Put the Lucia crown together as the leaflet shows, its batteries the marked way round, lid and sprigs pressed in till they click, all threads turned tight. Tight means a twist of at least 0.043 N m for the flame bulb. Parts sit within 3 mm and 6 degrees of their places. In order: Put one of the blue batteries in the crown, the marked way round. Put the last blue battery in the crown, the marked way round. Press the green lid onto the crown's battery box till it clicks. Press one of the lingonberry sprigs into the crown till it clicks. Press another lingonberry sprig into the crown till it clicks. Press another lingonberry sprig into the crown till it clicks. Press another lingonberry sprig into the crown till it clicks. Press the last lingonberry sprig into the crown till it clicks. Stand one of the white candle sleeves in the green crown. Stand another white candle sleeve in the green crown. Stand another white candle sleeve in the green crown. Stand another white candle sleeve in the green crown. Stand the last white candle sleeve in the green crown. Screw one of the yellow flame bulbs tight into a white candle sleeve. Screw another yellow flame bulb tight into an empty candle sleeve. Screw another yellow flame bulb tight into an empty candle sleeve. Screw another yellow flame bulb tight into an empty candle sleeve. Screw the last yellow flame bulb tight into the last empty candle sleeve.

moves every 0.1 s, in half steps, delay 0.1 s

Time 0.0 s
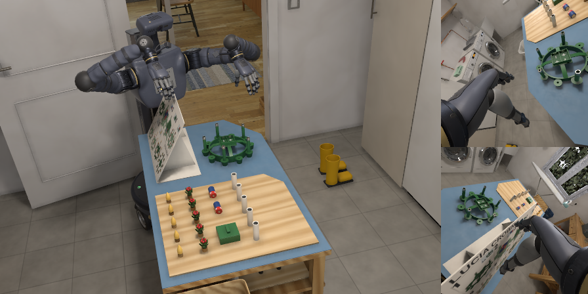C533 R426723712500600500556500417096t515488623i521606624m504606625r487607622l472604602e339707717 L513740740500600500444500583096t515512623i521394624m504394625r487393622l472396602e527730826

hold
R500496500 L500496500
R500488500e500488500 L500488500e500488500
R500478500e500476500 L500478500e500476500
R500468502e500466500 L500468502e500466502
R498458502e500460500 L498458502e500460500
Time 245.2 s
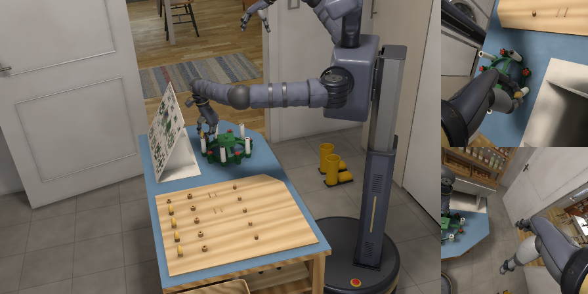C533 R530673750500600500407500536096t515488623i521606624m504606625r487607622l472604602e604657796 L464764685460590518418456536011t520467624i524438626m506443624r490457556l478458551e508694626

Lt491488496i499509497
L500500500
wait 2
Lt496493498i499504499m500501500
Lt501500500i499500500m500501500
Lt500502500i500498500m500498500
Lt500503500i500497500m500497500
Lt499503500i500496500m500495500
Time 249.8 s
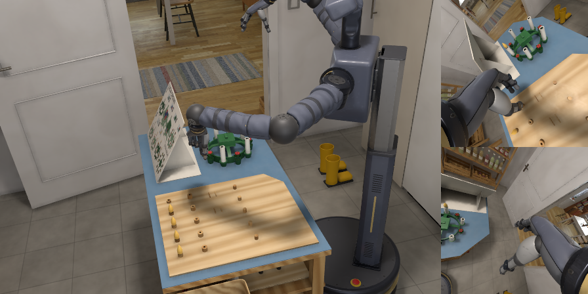C533 R530673750500600500407500536096t515488623i521606624m504606625r487607622l472604602e604657796 L469742608503599485520485403028t515475625i524431626m506432625r490460566l479461559e540689556

L445520446507438505500
L440522448508438507500
L436528448506438507500e495498505
L430536452504438507500
L425542457504438509500
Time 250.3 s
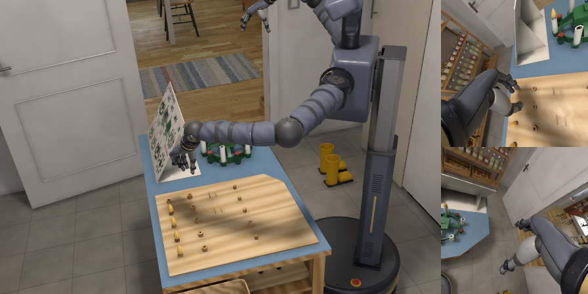C533 R530673750500600500407500536096t515488623i521606624m504606625r487607622l472604602e604657796 L454748594506600495572493431028t515475625i524431626m506432625r490460566l479461559e542691555

L431554464504444507500
L439560472502452508500
L455560483499462506500
L476552493499474504500
L489540498501486504500
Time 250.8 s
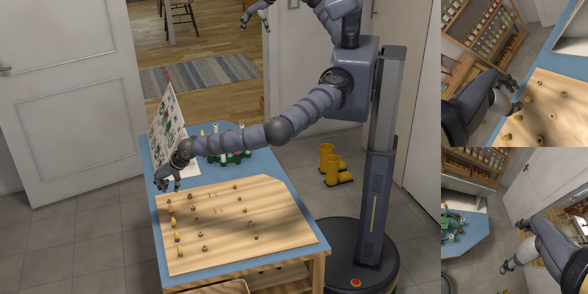C533 R530674750500600500407500536096t515488623i521606624m504606625r487607622l472604602e604657796 L436764584501600500597499475028t515475625i524431626m506432625r490460566l479461560e533694562

L498528500
L500520500
L500514500498500500500
L500508502
hold
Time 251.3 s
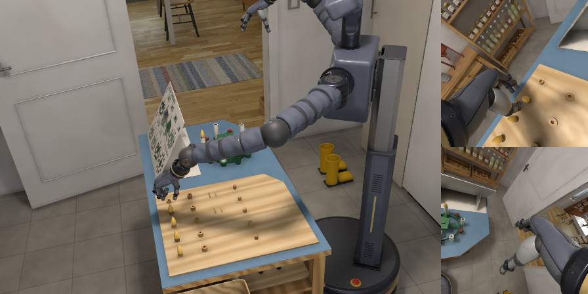C533 R530673750500600500407500536096t515488623i521606624m504606625r487607622l472604602e604657796 L435770584500600500598500479028t515475625i524431626m506432625r490460566l479461560e532696563

L500500500
hold
hold
L500512500
L498528500
L498538500e485510514
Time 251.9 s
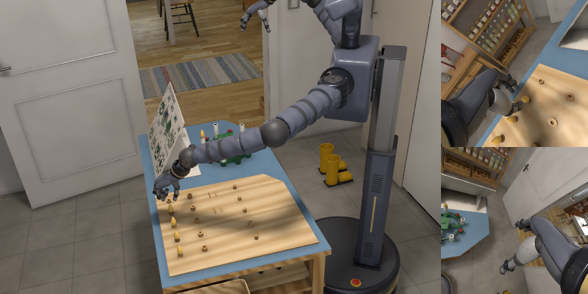C533 R530673750500600500407500536096t515488623i521606624m504606625r487607622l472604602e604657796 L435772584499600500598501479028t515475625i524431626m506432625r490460566l479461560e532697563

L498544500
L500542500
L502538500t500498500i500502500
L500524500t501494499i499504499m500503499
L500512500t500498500i500503500m500502500
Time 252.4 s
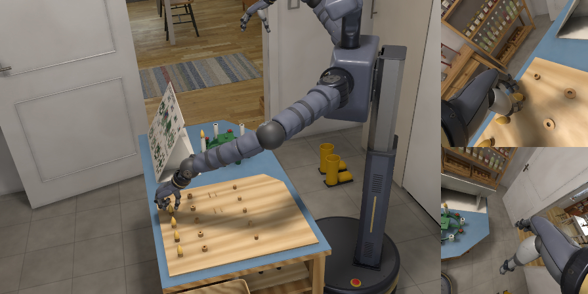C533 R530674750500600500407500536096t515488623i521606624m504606625r487607622l472604602e604657796 L435783584500600500598500479027t515474625i524432626m506432625r490460566l479461560e529701567

L500506500
hold
hold
Lt500495500i500506500m500504500
Lt500494500i500507500m500505500
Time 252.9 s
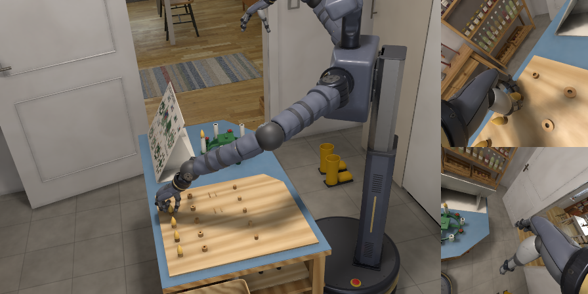C533 R530674750500600500407500536096t515488623i521606624m504606625r487607622l472604602e604657796 L435784584499600500598501479023t515472625i524434626m506434625r490460566l479461560e529701567

Li500507500m500505500
Lt500494500i500508500m500505500
Lt500499499i500506499m500506499
Lt500495498i499503498m500502499
Lt501490497i498504498m500502498r500500499l500500499
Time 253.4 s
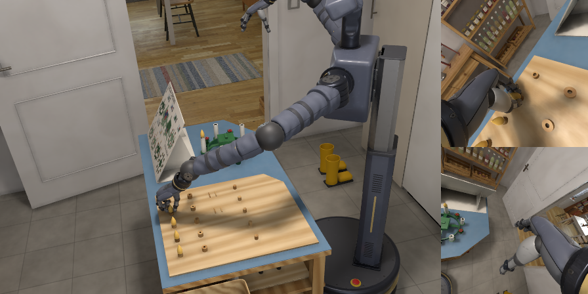C533 R530673750500600500407500536096t515488623i521606624m504606625r487607622l472604602e604657796 L435784584499600500598501479012t515469625i525444626m506441626r490460566l479461559e529701567

Lt502483495i498505498m500503498r500500497l501500497
Lm500505498
Lt501486496i499508497r500500497
Lt501487496m500506497r500500497l501500497
hold
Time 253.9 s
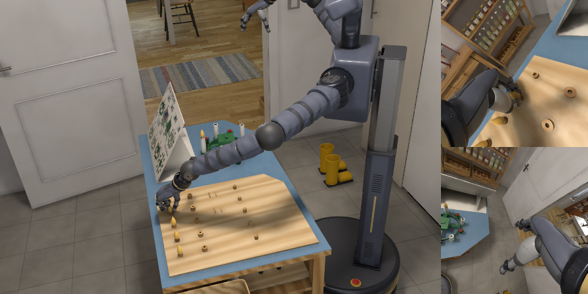C533 R530673750500600500407500536096t515488623i521606624m504606625r487607622l472604602e604657796 L435784584499600500598501479010t515466624i525442626m506439625r490460562l479461556e529701567

Lr500500497
L500498500r500500497l500500498
L500492500
L500482500
L502464500r499499498l500499499
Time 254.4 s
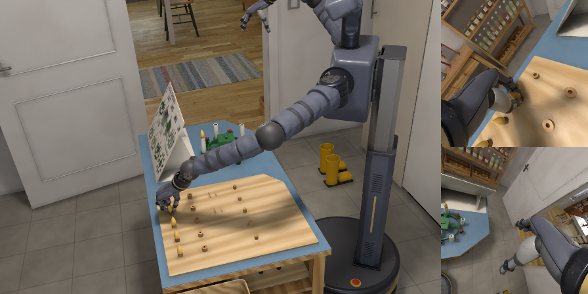C533 R530674750500600500407500536096t515488623i521606624m504606625r487607622l472604602e604657796 L435783584499600500598501479010t515466624i525443626m506440625r491460558l479461553e529700566

L502448502
L503426505
L506408509r500498499l500499499e518464478
L512392520502502500500e526462478
L521382530502504498500e528462478
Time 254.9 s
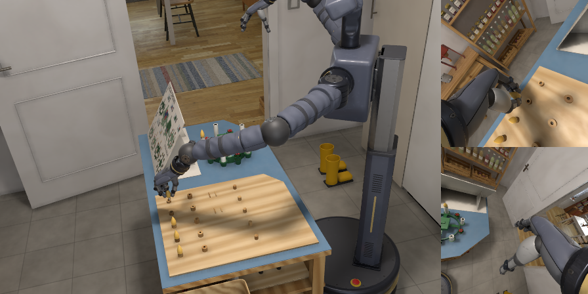C533 R530673750500600500407500536096t515488623i521606624m504606625r487607622l472604602e604657796 L436761587499600500598501478010t515466624i525443626m506440625r490458556l478459551e534692561

L530384545500504498500
L537390559
L547404576500504500500
L556418586
L560436596500504498500
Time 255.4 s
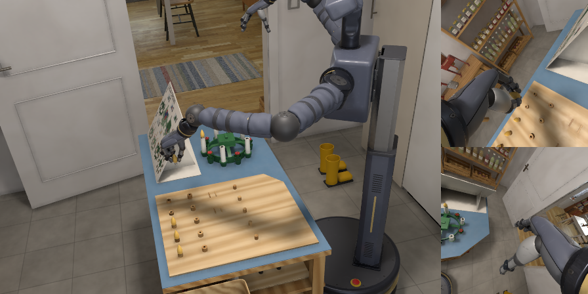C533 R530673750500600500407500536096t515488623i521606624m504606625r487607622l472604602e604657796 L448733604499600500597501475010t515466624i525443626m506440625r490458556l478459551e541686556

L563450603500504498500
L567464610500504498500e486480513
L569480612502504498500e481476518
L569494610502504498500
L571510609500504498500
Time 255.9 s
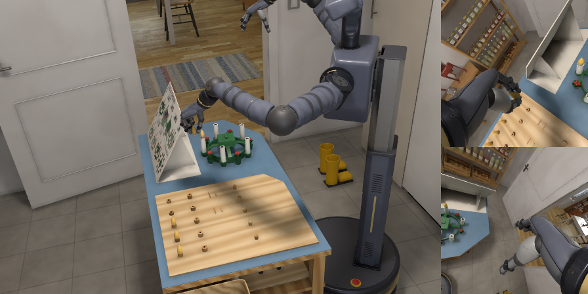C533 R530673750500600500407500536096t515488623i521606624m504606625r487607622l472604602e604657796 L464725630499600500596501472010t515466624i525443626m506440625r490458556l478459551e538682558

L568528608500504500500
L563544603500504500500e457488546
L557566592t503487496m500506498l500499499e455496549
L549584577502502500500e456508552
L534590552502504500500e466516542
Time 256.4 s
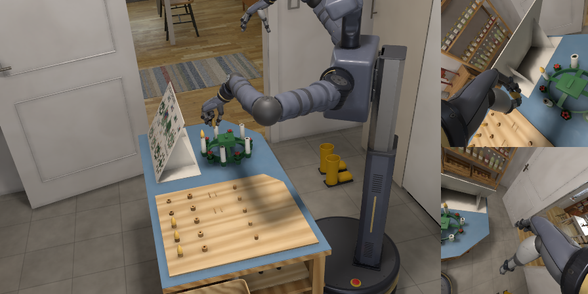C533 R530674750500600500407500536096t515488623i521606624m504606625r487607622l472604602e604657796 L482740659499600500595501470010t516466624i525443626m507440625r490457556l478458551e525680573

L519582531e475526528
L509566512e484526520
L503548503
L502534500
L502522502
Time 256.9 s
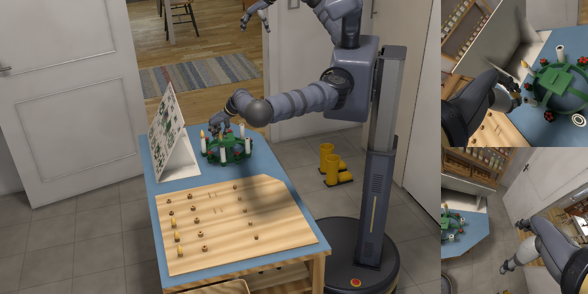C533 R530674750500600500407500536096t515488623i521606624m504606625r487607622l472604602e604657796 L485756663500600500595500468010t516466624i525442626m507440625r490457556l478458550e521686577

L500516500
L498510500
hold
hold
Lt501486496
hold
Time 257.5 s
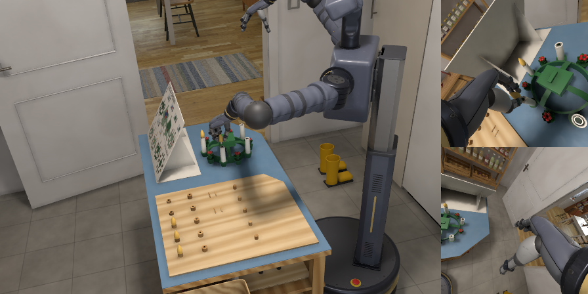C533 R530674750500600500407500536096t515488623i521606624m504606625r487607622l472604602e604657796 L485759663500600500595501468010t516466624i525442626m507440625r490457556l478458550e520687578

L502502498
L501508496
L501514496
L500512498
L500508498
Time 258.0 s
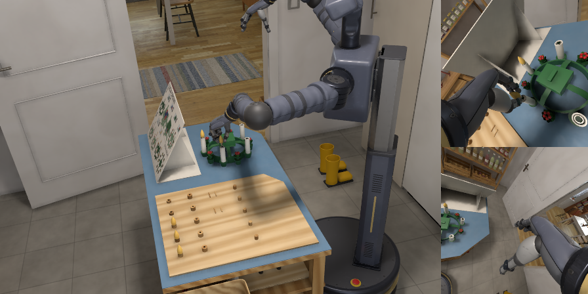C533 R530673750500600500407500536096t515488623i521606624m504606625r487607622l472604602e604657796 L485761662500600500595500468010t516466625i525442626m507440625r490457556l478458550e521688578

L500508500
L502510500
L502510500
L500508500
hold
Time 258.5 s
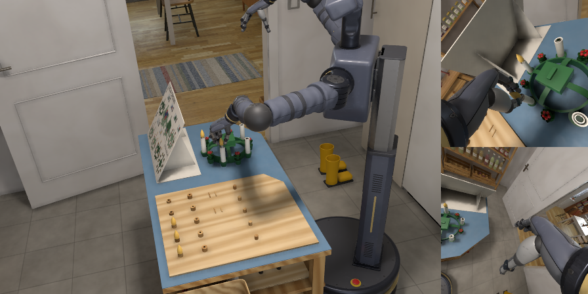C533 R530673750500600500407500536096t515488623i521606624m504606625r487607622l472604602e604657796 L485763662500600500595500468010t516466625i525442626m507440625r490457556l478458550e520689578

hold
hold
hold
L500500500500524498500
L500500500500548498500
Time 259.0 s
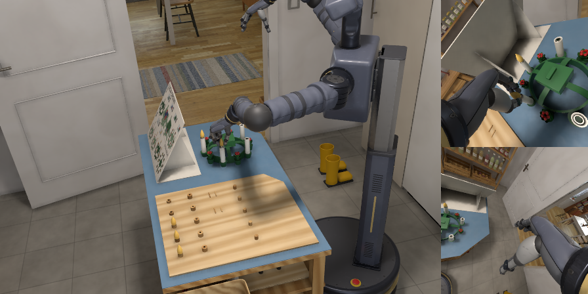C533 R530674750500600500407500536096t515488623i521606624m504606625r487607622l472604602e604657796 L485763662500600500594500466010t516466625i525443626m507440625r490457556l478458550e521689577

L500500498500562500500e520486471
L500502498500568500500e515472483
L500502500500568500500
L500502500500562500500
L500500500500556500500
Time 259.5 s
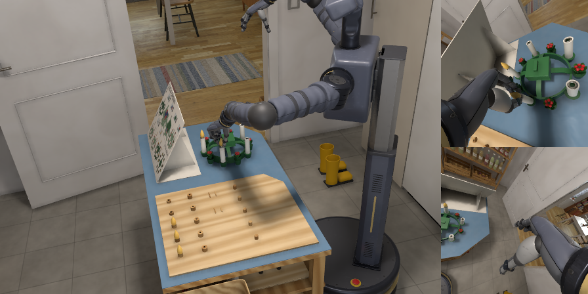C533 R530673750500600500407500536096t515488623i521606624m504606625r487607622l472604602e604657796 L485763662500600500559500419010t516466625i525443626m507440625r490457556l478458550e524684573

L498500500500552500500t500486495m499504499e497514503
L498502500500556500500e499542494
L500502500500562500500e496560499
Re500504500 L500500500502568500500e492560510
L500500500502570500500e485552524
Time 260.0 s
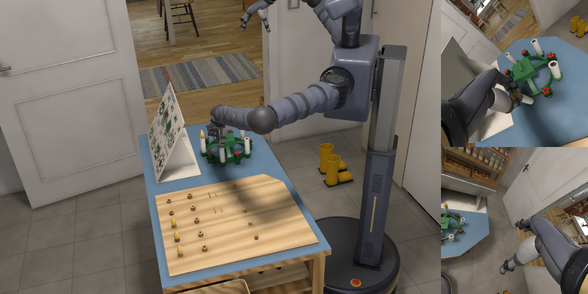C533 R530674750500600500407500536096t515488623i521606624m504606625r487607622l472604602e604657796 L485763662500600500510500400010t516466624i525443626m506440625r490457556l478458550e523694574

L500500502500572500500
L500500502500566500500
L500500502500552500500
L500500502500532500500t500492498i499504499m500502499
L500500502498514500500t500499500i500501500m500501500
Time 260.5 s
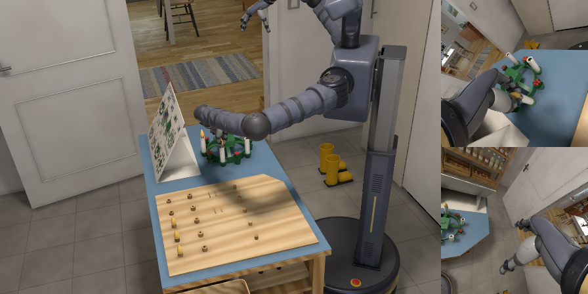C533 R530674750500600500407500536096t515488623i521606624m504606625r487607622l472604602e604657796 L485763662500600501457501410010t516466624i525443626m506440625r490457556l478458550e519700581

Lt500501500i500499500m500499500
Lt500502500i500497500m500497500
Lt500503500i500496500m500496500
Lt500507499i500491499m500492500r500501502l500501501
Lt500506499i499492499m500494500r500501504l500501503
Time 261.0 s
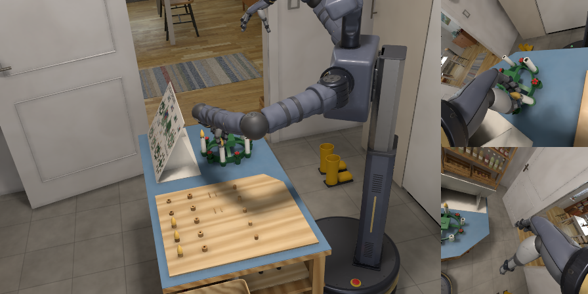C533 R530674750500600500407500536096t515488623i521606624m504606625r487607622l472604602e604657796 L485764663500600500452500412017t516470625i525439626m506437625r490457556l478458550e518700583

Lt499504500i499495500m501497500l501502506
Lr500501506l500501504
hold
L502500500498488500500t500499500r500501505l500500502
L502500500496460501500r500500502
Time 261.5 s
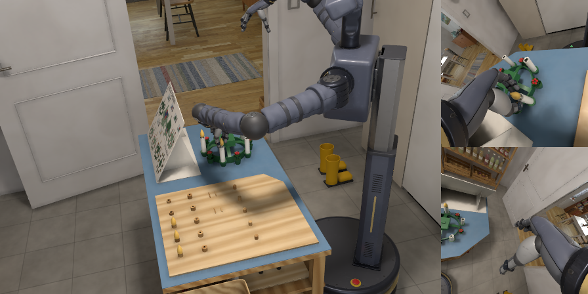C533 R530674750500600500407500536096t515488623i521606624m504606625r487607622l472604602e604657796 L485764663500600500453500412027t515475625i524432626m506433625r490459563l478460556e518700582

L500498500492438502500r500500502e521474463
L500498500490428502500l501500502
L500498502490424502500e511462477
L500500502490422500500
L498496502491424498500l500501501
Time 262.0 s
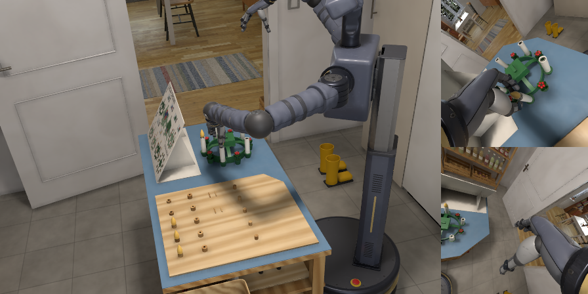C533 R530674750500600500407500536096t515488623i521606624m504606625r487607622l472604602e604657796 L485764662501600491512491401027t515474625i524432626m507433625r490459566l479460559e522692576

L498498502491424496500
L498500500491420496500e495508505
Re500500498 L498498500490412494500e492536510
L498498498492404491500e488542521
L496498499494396489500
